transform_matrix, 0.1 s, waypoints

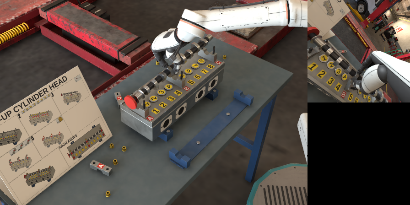R 705 -109 214, -21 -18 -96, 81 -58 -7, 5, tips 23 47 176, 23 83 178, 10 64 89, -14 62 79, -32 59 72. Base. Camera 691 1104 1178, 5 -73 -68, -100 -7 0
matrix: 0.543 0.813 -0.212 0.705 0.797 -0.578 -0.175 -0.109 -0.265 -0.074 -0.961 0.214; gripper: 0.005; thumb: 0.023 0.047 0.176; index: 0.023 0.083 0.178; middle: 0.010 0.064 0.089; ring: -0.014 0.062 0.079; little: -0.032 0.059 0.072
base: 0.000 0.000 0.000

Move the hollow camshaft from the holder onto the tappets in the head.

matrix: 0.550 0.808 -0.209 0.705 0.793 -0.585 -0.173 -0.109 -0.262 -0.071 -0.962 0.184; gripper: 0.000; thumb: 0.023 0.066 0.170; index: 0.026 0.062 0.170; middle: 0.009 0.064 0.089; little: -0.031 0.059 0.073
